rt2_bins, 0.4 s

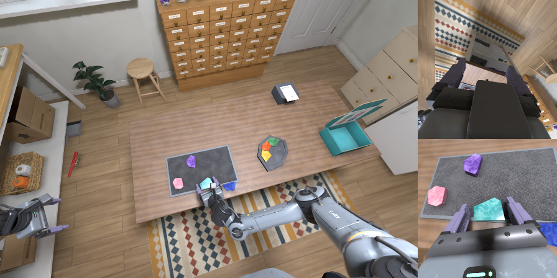R 350 -32 896, 74 14 -66, 18 -98 0, 82. L 338 525 1094, 10 -5 -99, 95 31 8, 94. Head -13 66. Camera 218 -14 1757, 40 -9 -91, -23 -97 0

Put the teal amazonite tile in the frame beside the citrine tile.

0 128 128 128 128 128 128 106 128 128 128 128 128 128 0 128 128
